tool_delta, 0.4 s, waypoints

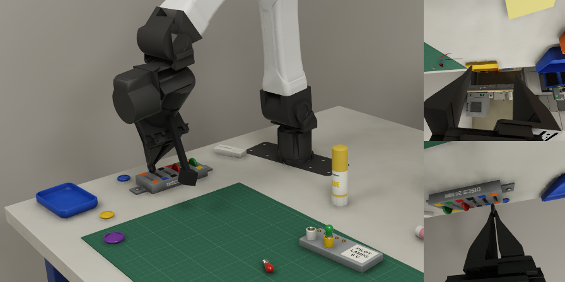R -126 446 1116, -40 71 58, -82 1 -58, 4. L 408 371 595, -59 75 -29, 28 -15 -95, 75. Camera 1296, -2 35 94, 100 5 0

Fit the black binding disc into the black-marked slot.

R497474497499500499498
